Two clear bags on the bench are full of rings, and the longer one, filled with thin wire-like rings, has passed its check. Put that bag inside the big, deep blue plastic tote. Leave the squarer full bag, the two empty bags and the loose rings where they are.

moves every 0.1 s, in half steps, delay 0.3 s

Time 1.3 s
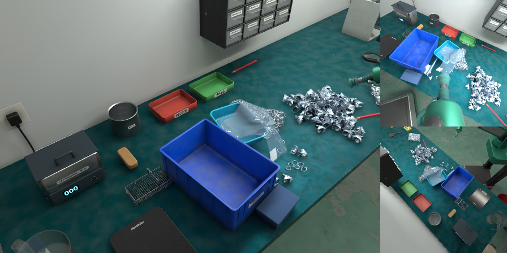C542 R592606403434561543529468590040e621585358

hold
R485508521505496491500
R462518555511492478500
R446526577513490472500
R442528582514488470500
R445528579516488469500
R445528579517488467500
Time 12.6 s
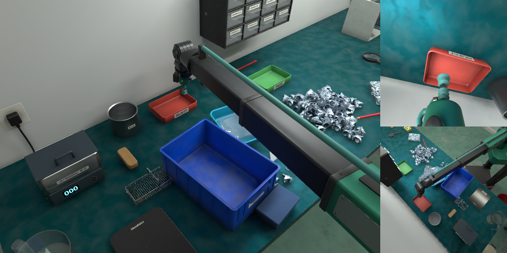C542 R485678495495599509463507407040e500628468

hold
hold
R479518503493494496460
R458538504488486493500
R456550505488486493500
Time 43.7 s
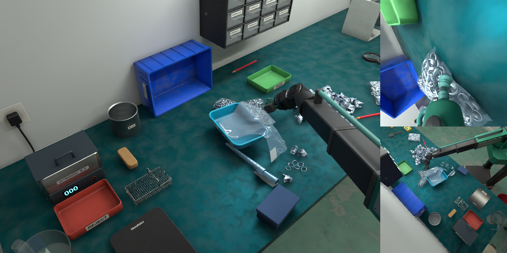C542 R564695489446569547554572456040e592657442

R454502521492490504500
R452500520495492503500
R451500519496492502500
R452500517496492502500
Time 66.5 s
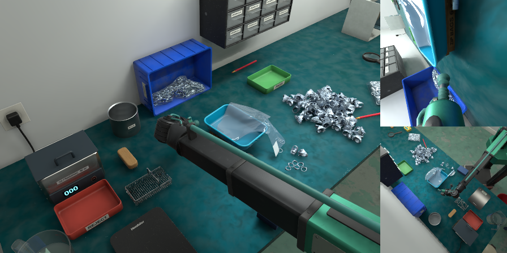C542 R499680451549552570473586456040e491651398

R526546509500504500500
R528538516
R529528519
R527516520
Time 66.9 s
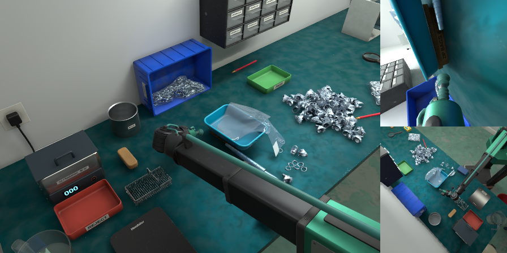C542 R503689448561547564469588465040e490660399

R528506523
R526500522
R522500521
R519500518
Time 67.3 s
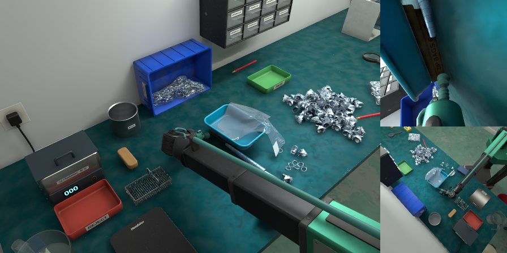C542 R510695452561547564469588465040e496666404

R517500517
R516498516
R514500517
R514500517
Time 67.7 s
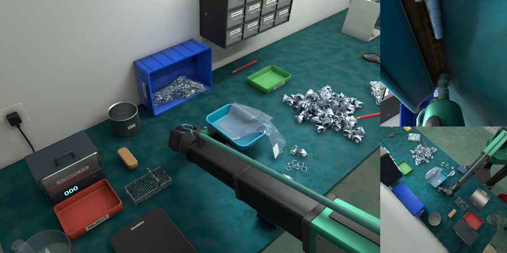C542 R514695456561547564469588465040e499666406

R514500517
hold
R503500503
hold
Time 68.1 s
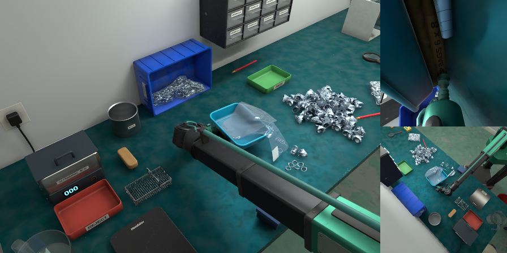C542 R518695460561547564469588465040e503666411

hold
hold
R486498486
R472496471
R466488466
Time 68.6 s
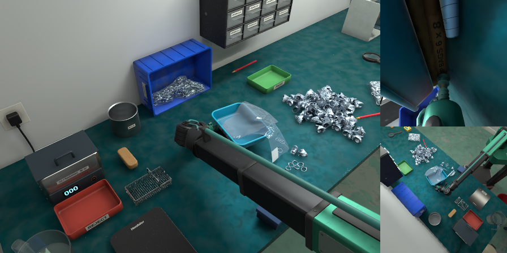C542 R518695461561547564469588465040e503666411

R465478471
R462464476
R461454481
R463452488502500504500
